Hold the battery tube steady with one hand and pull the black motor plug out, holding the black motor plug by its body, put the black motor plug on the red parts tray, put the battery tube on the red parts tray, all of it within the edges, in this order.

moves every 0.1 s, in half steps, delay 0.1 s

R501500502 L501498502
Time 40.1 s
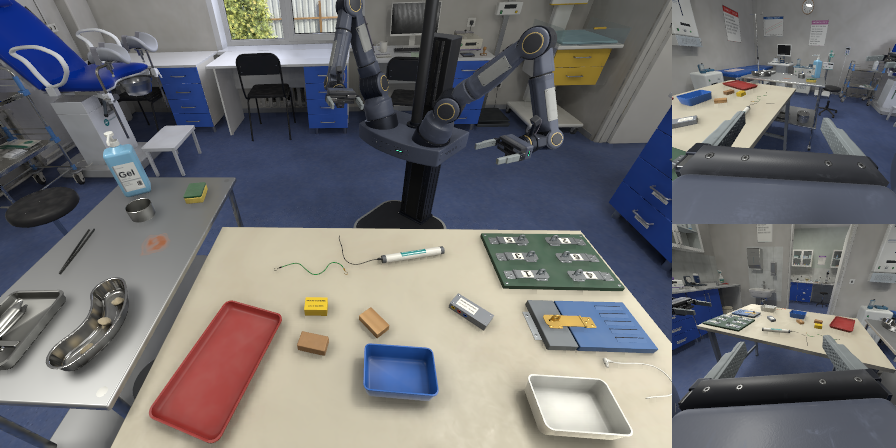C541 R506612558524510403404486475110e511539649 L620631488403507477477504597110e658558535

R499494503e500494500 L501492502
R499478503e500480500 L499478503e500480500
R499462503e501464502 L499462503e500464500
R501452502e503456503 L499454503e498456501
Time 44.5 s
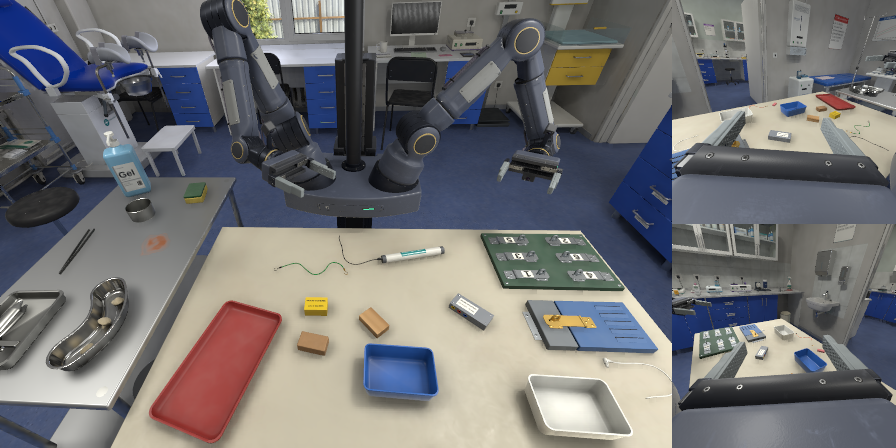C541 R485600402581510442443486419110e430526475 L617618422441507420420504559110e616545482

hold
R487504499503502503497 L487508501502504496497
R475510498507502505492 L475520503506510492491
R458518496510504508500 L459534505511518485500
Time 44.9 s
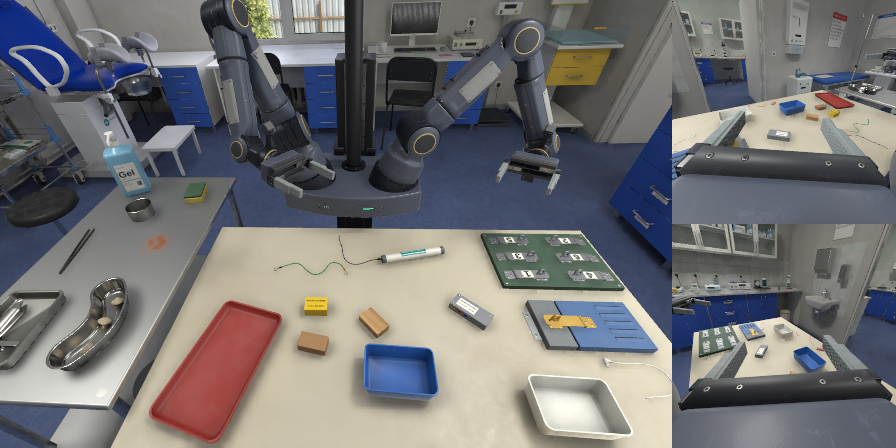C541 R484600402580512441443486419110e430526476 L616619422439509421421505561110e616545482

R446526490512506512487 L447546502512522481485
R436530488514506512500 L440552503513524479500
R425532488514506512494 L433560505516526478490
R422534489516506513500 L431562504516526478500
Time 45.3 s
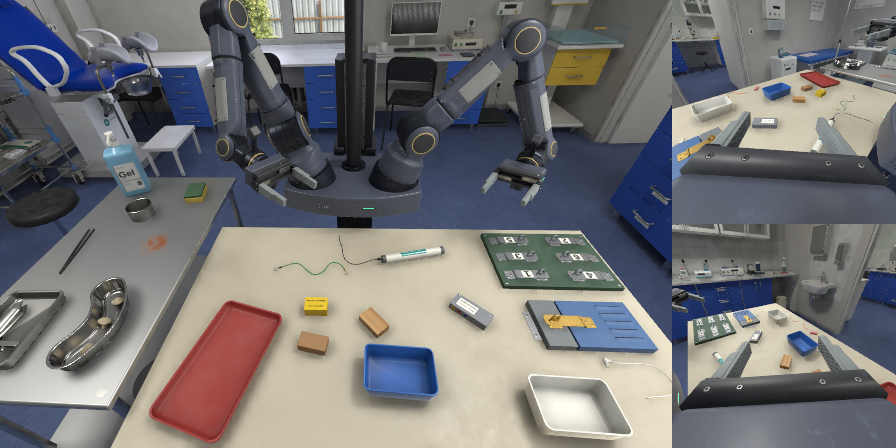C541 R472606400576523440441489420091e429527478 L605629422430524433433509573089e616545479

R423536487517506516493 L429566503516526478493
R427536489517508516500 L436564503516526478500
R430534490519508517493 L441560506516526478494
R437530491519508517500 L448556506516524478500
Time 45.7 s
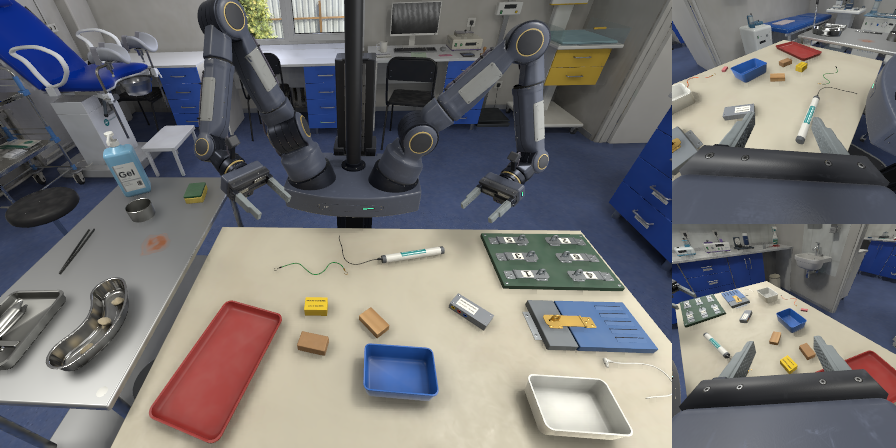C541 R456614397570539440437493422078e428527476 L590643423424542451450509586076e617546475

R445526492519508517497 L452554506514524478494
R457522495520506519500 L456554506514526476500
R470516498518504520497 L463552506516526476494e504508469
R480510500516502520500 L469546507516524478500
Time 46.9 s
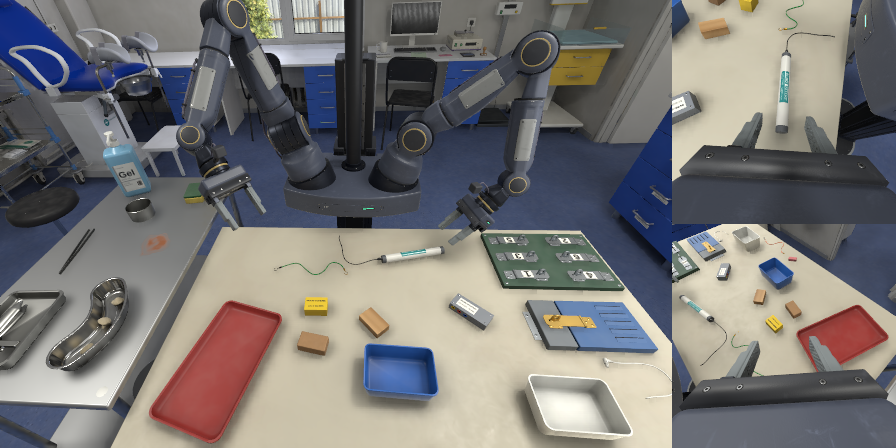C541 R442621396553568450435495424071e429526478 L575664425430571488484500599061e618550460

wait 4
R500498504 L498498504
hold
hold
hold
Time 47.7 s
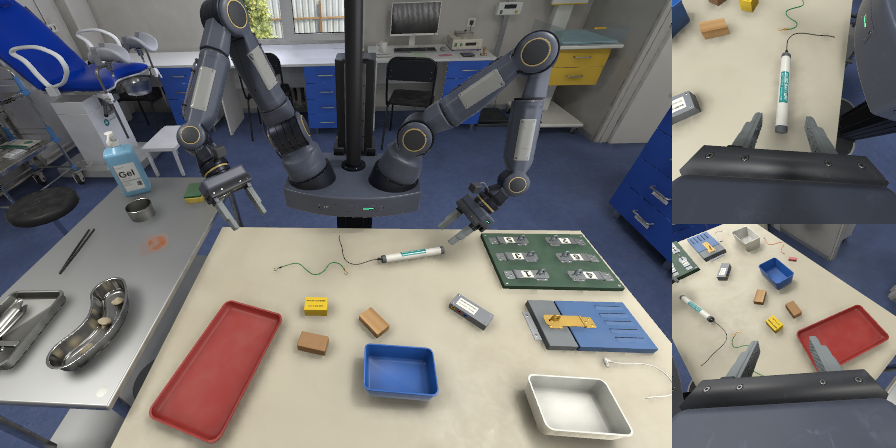C541 R442621396553568450435495424071e429526479 L575664425430571488484500599061e618549460

L491514501500500500497
L483528499501500498500
L476542496
L476546496501500498500
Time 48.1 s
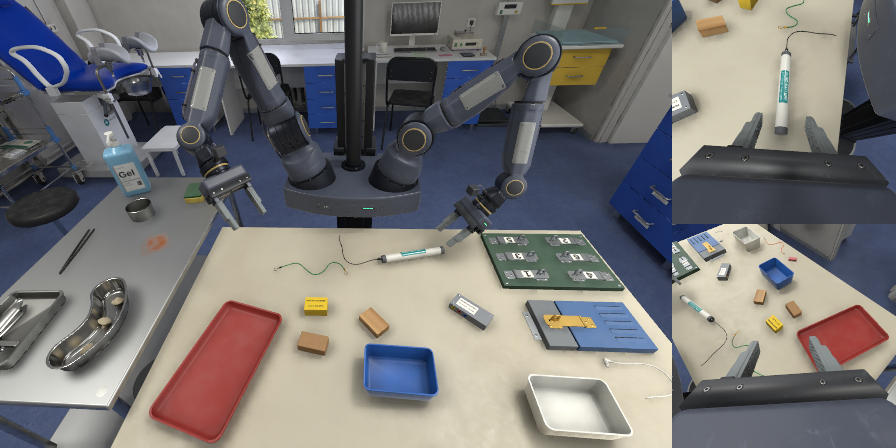C541 R442621396553568450435495424071e429526479 L573667425431571488484500599061e620552458

L481544499501500498488
L491538501501500498484
L497534501
L500528500
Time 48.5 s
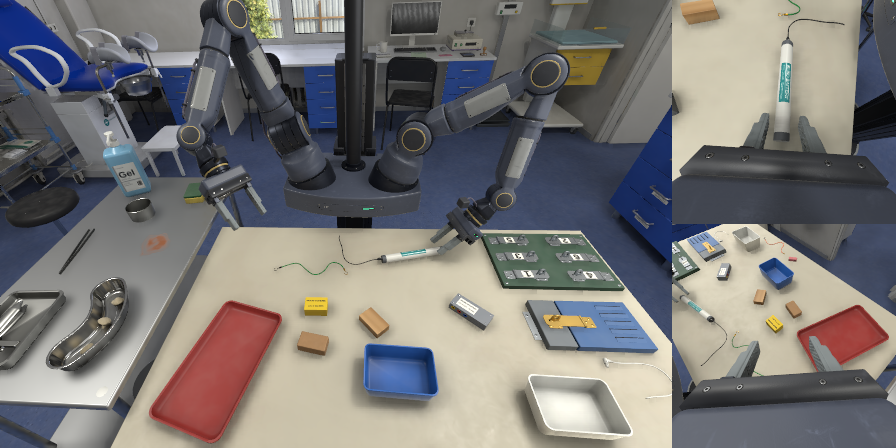C541 R442621396553568450435495424071e429526479 L570676424431572489484499599042e625561454

L502516501
hold
hold
L498498504498500499460
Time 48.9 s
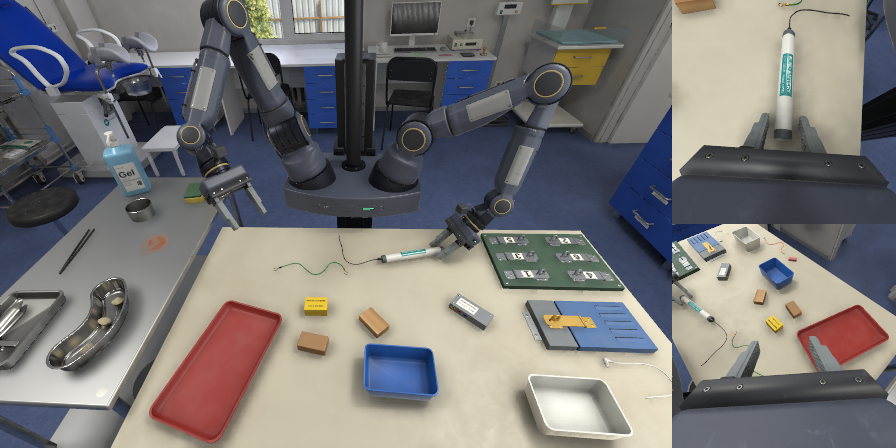C541 R442621396553568450435495424071e429526479 L570681424431572489484499599042e627565452

L499498502500500500460
L499498502500500500460
L499500502500500500466
hold
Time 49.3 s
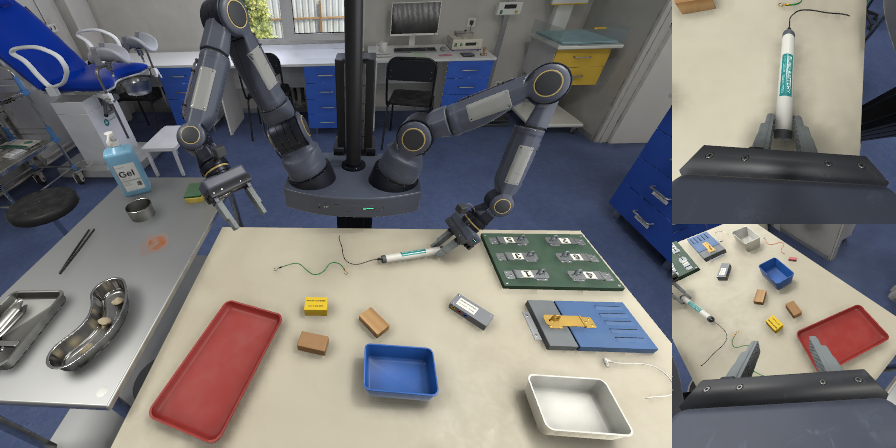C541 R442621396553568450435495424071e429526479 L570680424431572489484500599025e627565452

hold
L499496502
L497480501
L493456497
R498498504 L482428490499504502500
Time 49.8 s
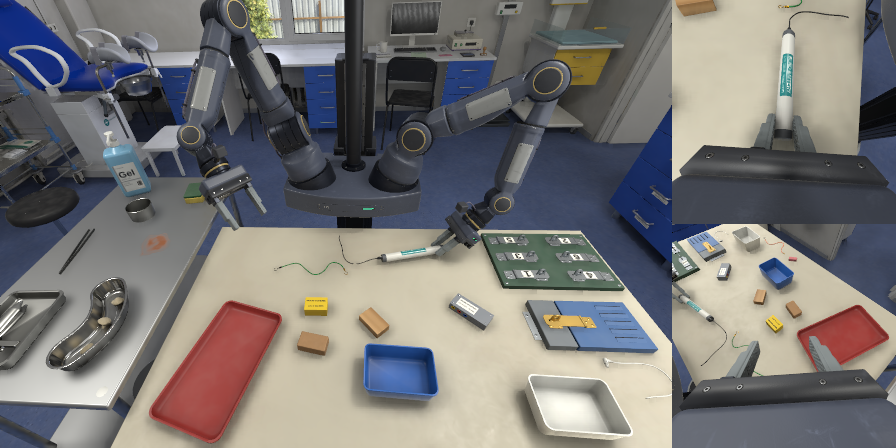C541 R442621396553568450435495424071e429526479 L570678424432572489484499599024e626563453

L474408485499506502500
L465400481499508502500
R501500503500500500495 L460402477499510502500e436428523
R510500502500494500500 L457404473499510502500e439440527
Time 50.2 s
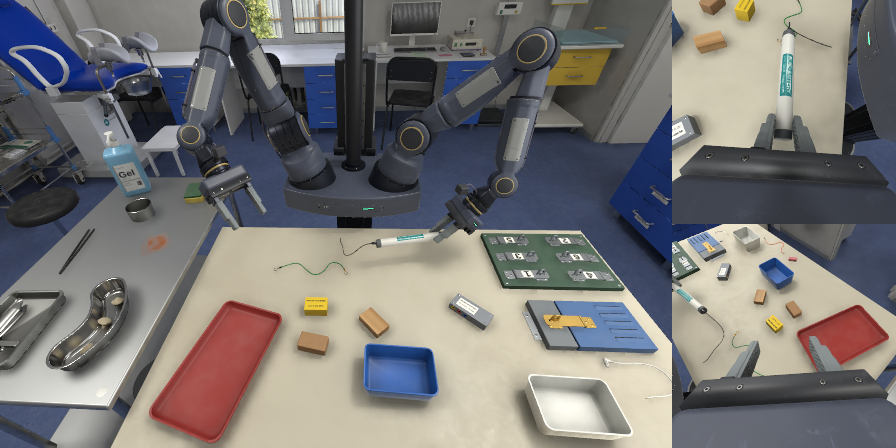C541 R442621396553568450435495424071e429526479 L564659420431572492488500599024e614547455

R523500503500486500488 L453404472499510502500
R536500502500476500500 L447410467499510502500
R547502502500470500489 L441416460499510502500
R553504503500466500500 L434428455499512502500
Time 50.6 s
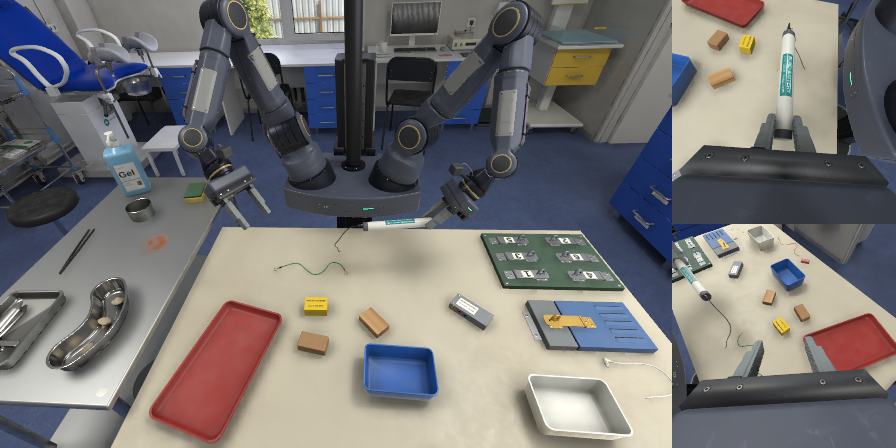C541 R448621396559568457445495417053e430527476 L553640413431572497496500600024e601536461

R558502502498464499492 L425438451499512502500
R558502502498464499500 L420452447499510502500
R557502504500464500493 L415460445499510502500
R552502505500466500500 L417472444499510502500
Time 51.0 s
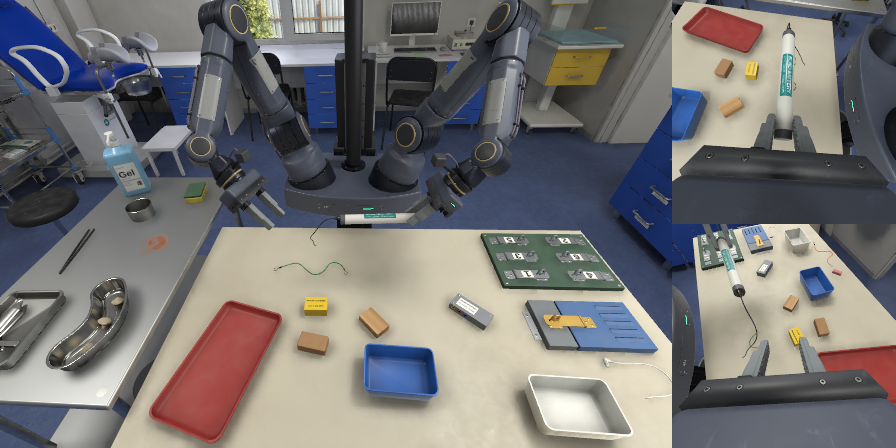C541 R460622396568568473468494405036e431528468 L537628402431573503504500600024e597534458

R547502502500470500496 L424482449499508502500
R536502502500476500500 L441488460499506502500
R524500504500484500500 L461492475
R514498504 L481494488499502502500
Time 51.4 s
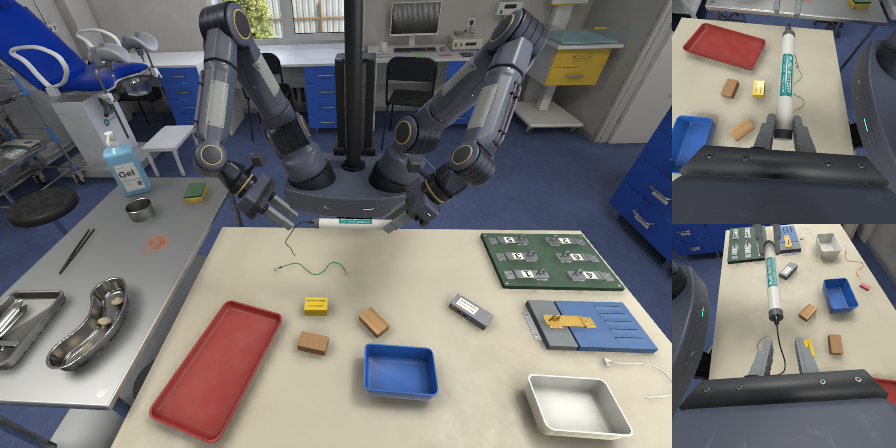C541 R468623396572568486486495401032e434529461 L524625393432573507510499600024e596538445

L494498498
hold
hold
hold
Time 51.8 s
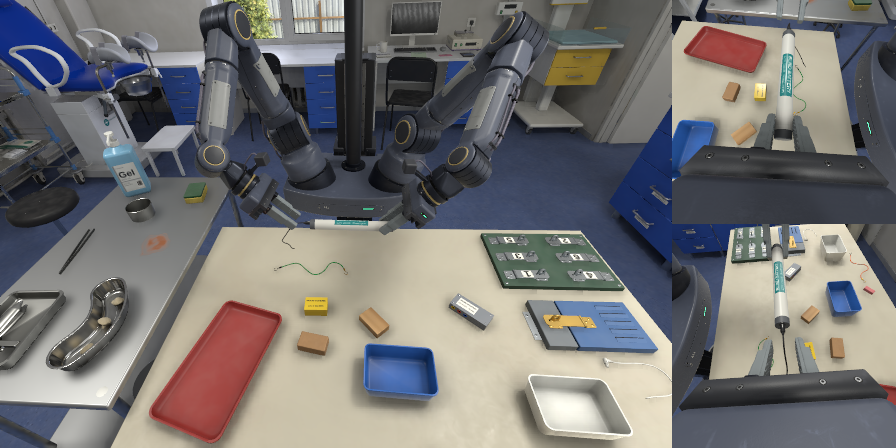C541 R470623396572568489489495401032e434529460 L521625391431572508511500599024e595539443

L499498502501500503500
hold
L499496502499500502500
L501496503
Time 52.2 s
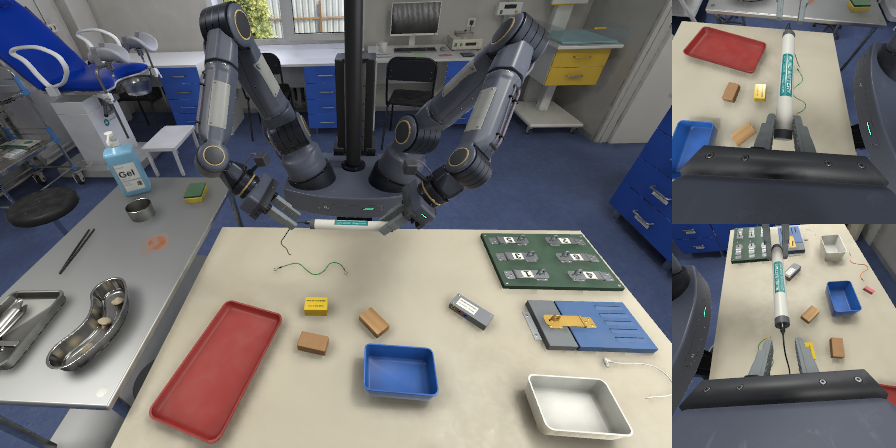C541 R470623396572568489489495401032e434529460 L521625391431572508511499599024e596539442

hold
hold
hold
hold
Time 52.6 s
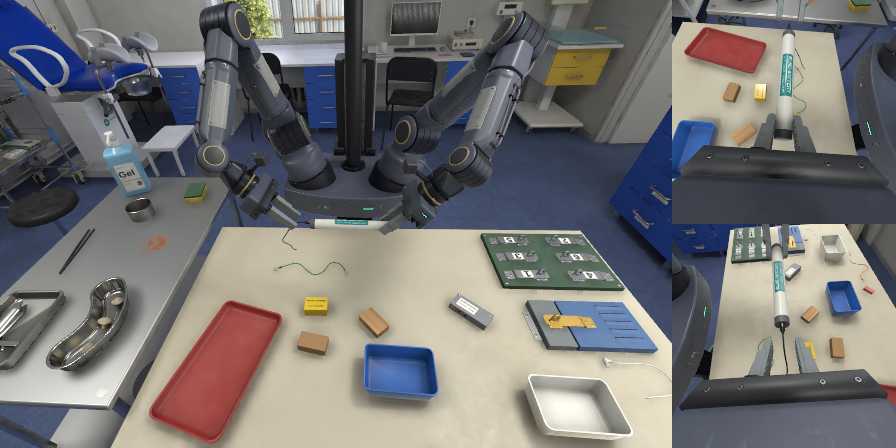C541 R470623396572568489489495401032e434529460 L521625391431572508511500599024e596539443

L499498502
hold
hold
hold
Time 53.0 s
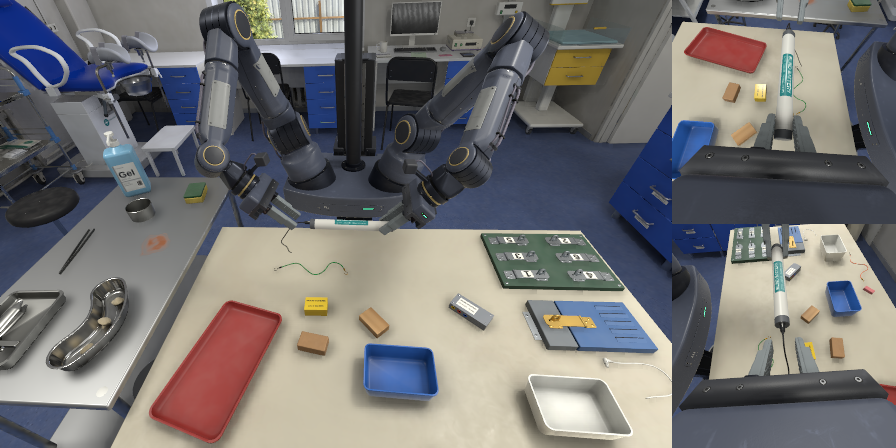C541 R470623396572568489489495401032e434529460 L521625391431572508511500599024e596539443

hold
hold
hold
hold
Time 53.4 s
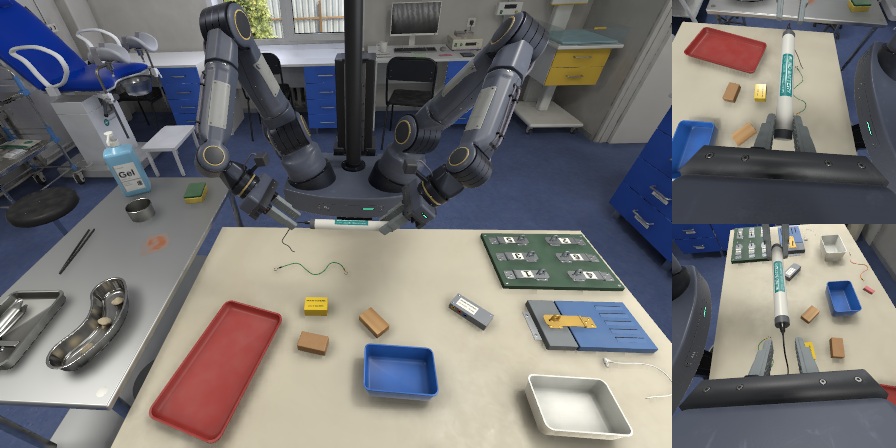C541 R470623396572568489489495401032e434529460 L521625391431572508511500599024e596539443

hold
hold
hold
hold
R512504503500498500494
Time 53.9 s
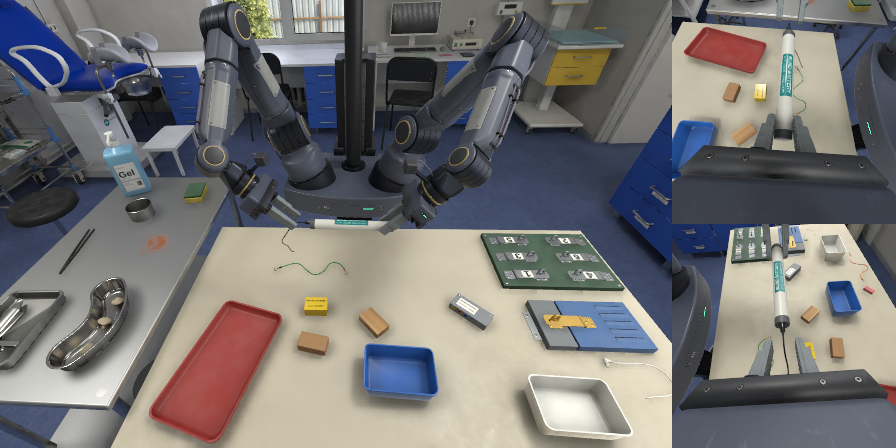C541 R470623396572568489489495401032e434529460 L521625391431572508511500599024e596539443

R523508501500498500488
R529510499e514500486
R524510499499500502500
R514506502
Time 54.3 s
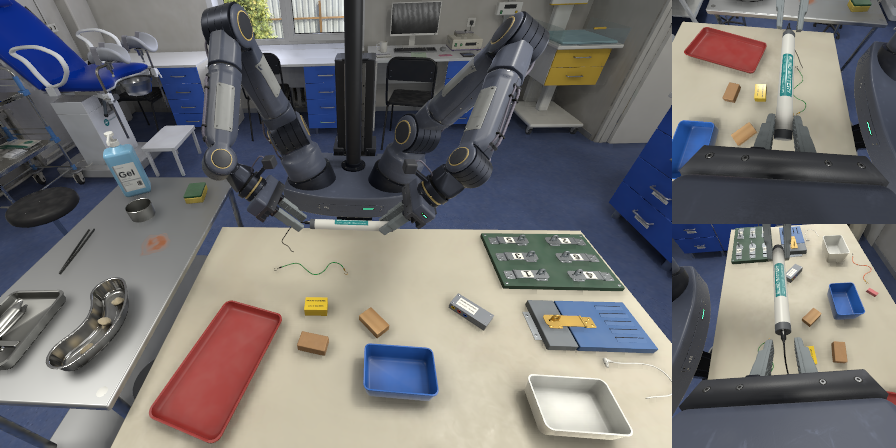C541 R474625396572568489490495401022e436529458 L521625391431572508511500599024e596539443

R506500502
hold
R499498502500500500481
hold
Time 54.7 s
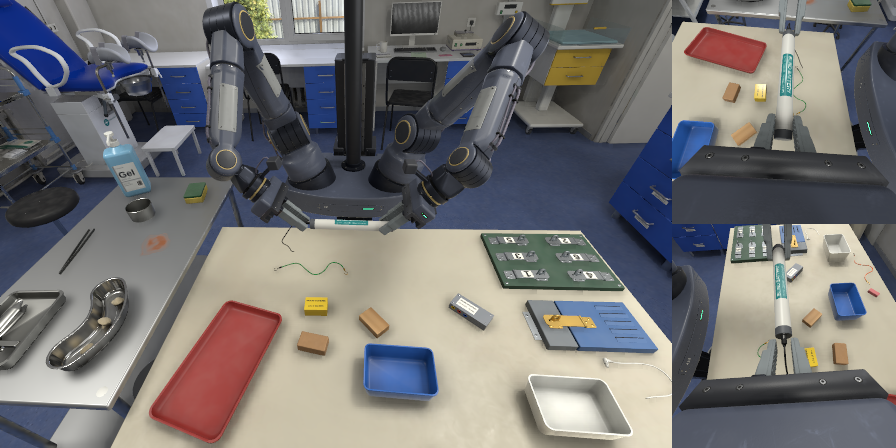C541 R476625396572569489490495401013e437529458 L521625391431572508511500599024e596539443

hold
hold
hold
R492498503
R483498504
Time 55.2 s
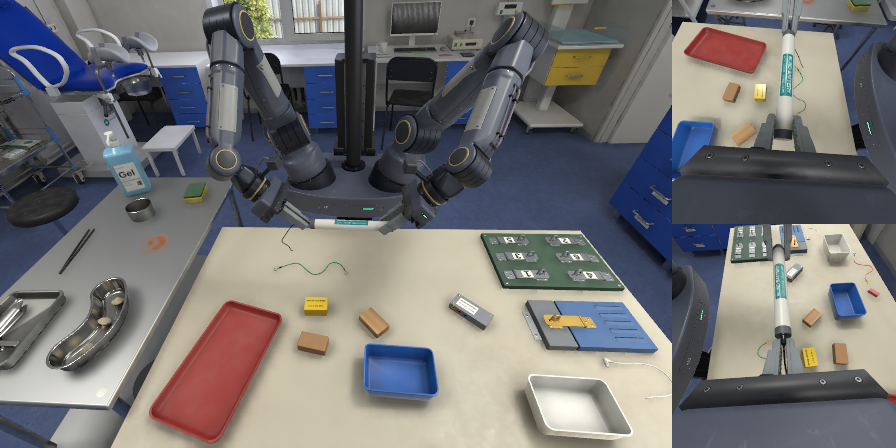C541 R476625396572569489490495401007e437529458 L521625391431572508511500599024e596539443

R474500504
R470500505
R468500504
R475496503
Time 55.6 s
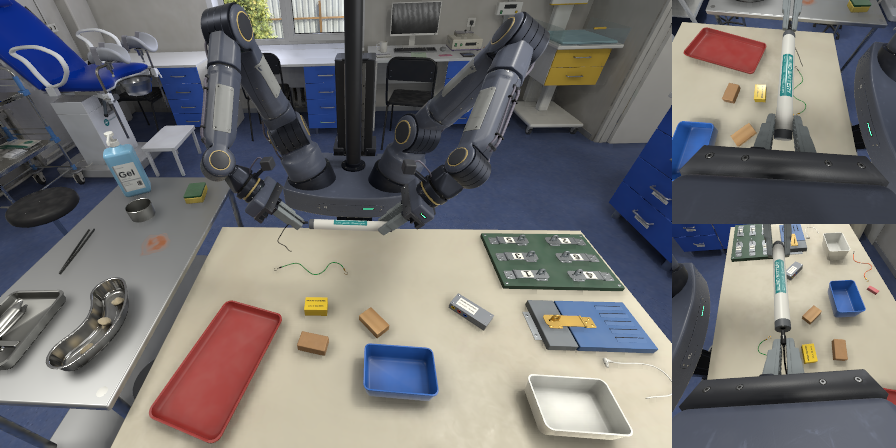C541 R471625396572569489490495401007e436530458 L521625391431572508511500599024e596539442

R487498501
hold
hold
hold
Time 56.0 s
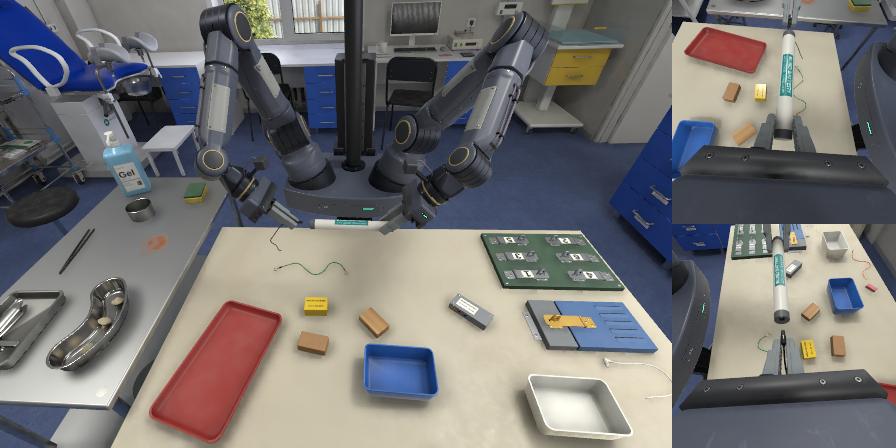C541 R469625396572569489490495401007e435530458 L521625391431572507511500599024e596539443

hold
hold
hold
hold
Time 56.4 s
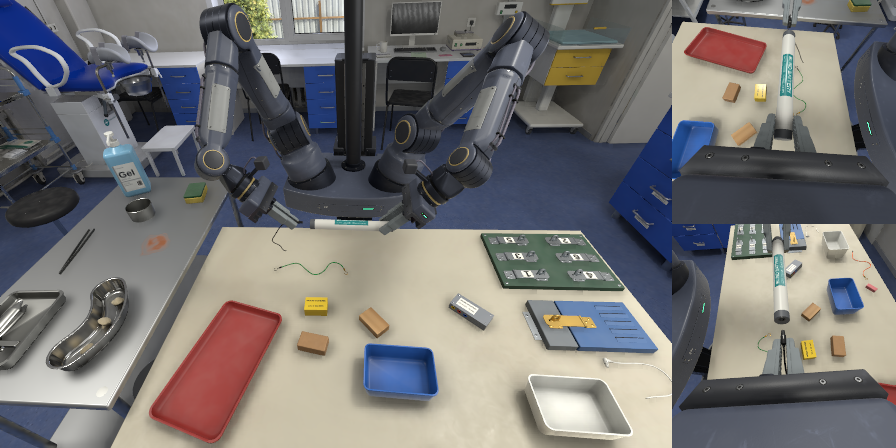C541 R469625396572569489490495401007e435530458 L521625391431572508511500599024e596539443

hold
hold
hold
hold
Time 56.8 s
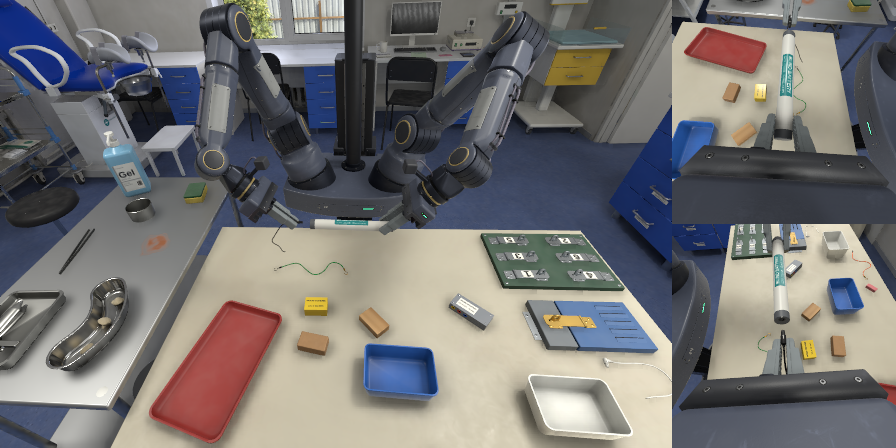C541 R469625396572569489490495401007e435530458 L521625391431572508511500599024e596539443

hold
hold
hold
hold
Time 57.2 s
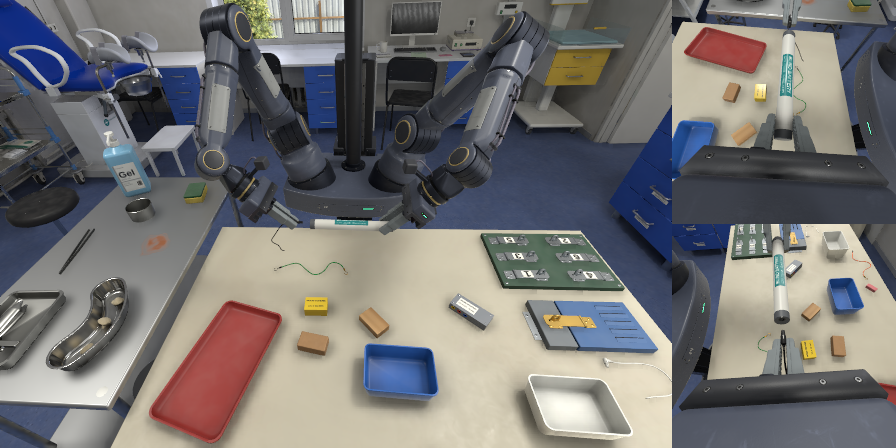C541 R469625396572569489490495401007e435530458 L521625391431572508511500599024e596539443

hold
hold
hold
R490498494500506500500 L491504496499492502500
R479498483501516498500 L478510491499484502500
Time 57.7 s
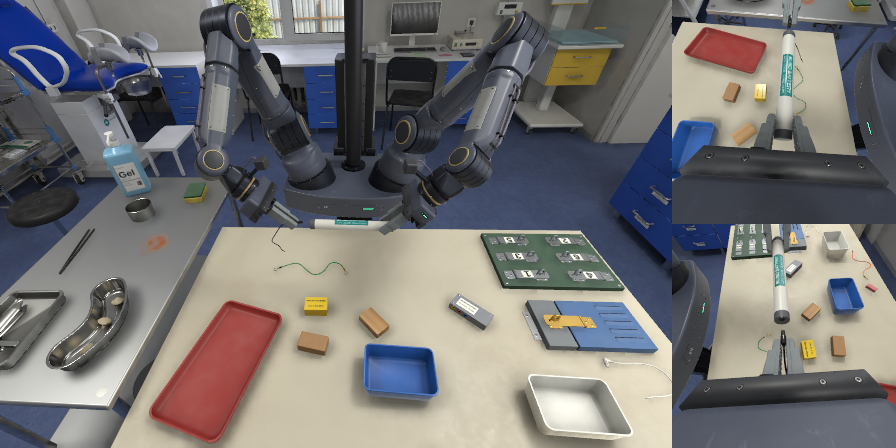C541 R469625396572569489490495401007e435530458 L521625391431572508511500599024e596539443

R467500469501524498500 L465518485502476501500
R459500459501530498500 L456522480500468500500
R452500454500536500500 L452526475499464502500
R450498453500538500500 L450526475499464502500
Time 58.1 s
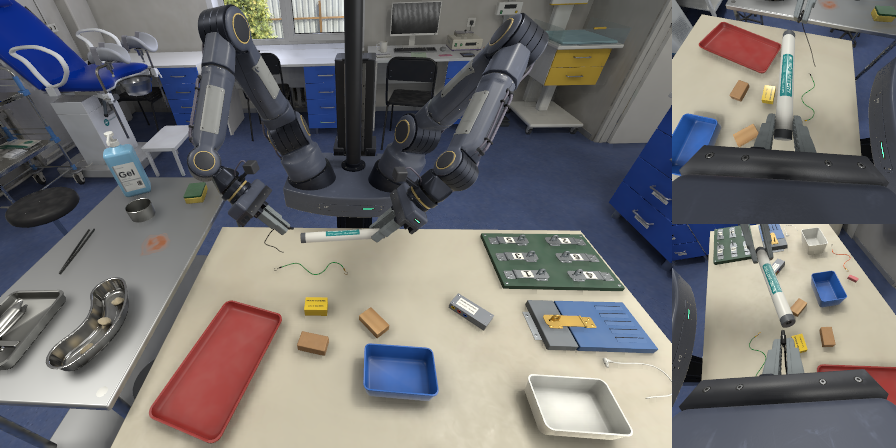C541 R463625390570568479475496403007e434530457 L514629387431572496493499600024e594539440

R450498453500538500500 L450528475499462502500
R449498451501538498500 L450528475499462502500
R448498452499538497500 L452528475499462502500
R449500455501538498500 L452526475500462500500
